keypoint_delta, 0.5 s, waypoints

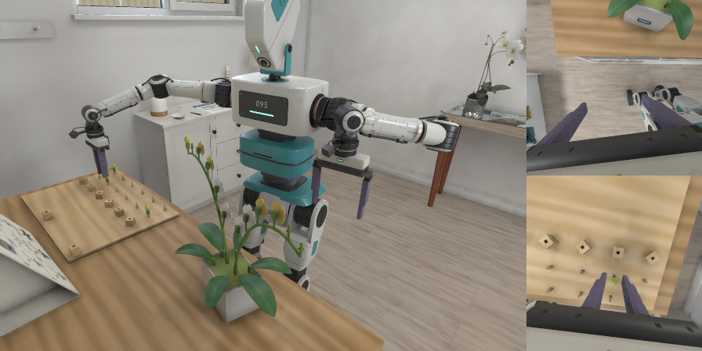R -678 635 1325, 0 100 0, -71 0 70, 36. L 222 496 842, 0 100 0, -82 0 57, 128. Base. Camera 713, 1 43 90, 100 -2 0

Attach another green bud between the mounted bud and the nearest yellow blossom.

R503523503474500524525500474 L499500500 B500500500
